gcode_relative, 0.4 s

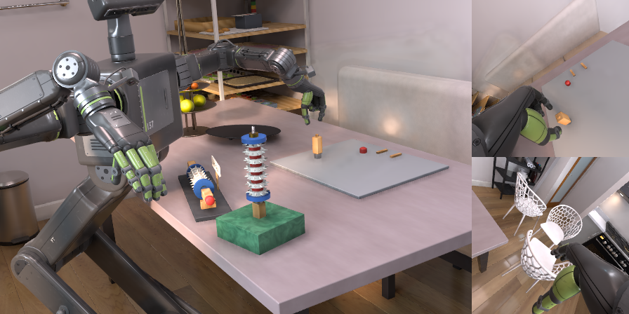R 298 -461 268, 0 0 -100, 94 -35 0, 96, tips 15 -12 123, 21 106 124, 4 106 125, -13 107 122, -28 104 102. L 392 465 146, 1 -2 -100, -54 -84 1, 23, tips 16 -20 125, 15 -73 126, 7 -43 75, -10 -40 66, -22 -39 60. Base. Camera 816 -1284 604, -35 89 -30, 93 35 -8

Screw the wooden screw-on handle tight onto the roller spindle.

T2 G91 G1 X-1.5 Y18.8 Z-8.4 A0.3 B0.2 C2.0 S23.4
